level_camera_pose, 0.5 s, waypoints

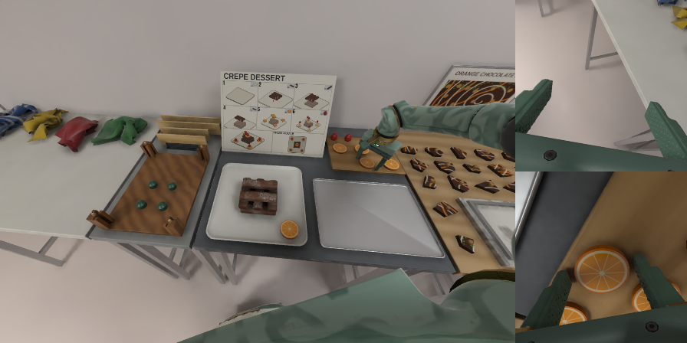R 426 520 487, 8 99 6, -64 0 77, 69. L -668 175 -63, -63 65 43, 57 1 82, 102. Base. Head -15 50. Camera 547, 0 77 64, 100 0 0
R607630372508599506436500577069 L333544234437565543557501582102 B500500500 E500500

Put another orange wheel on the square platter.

R607630372509599506436501576060
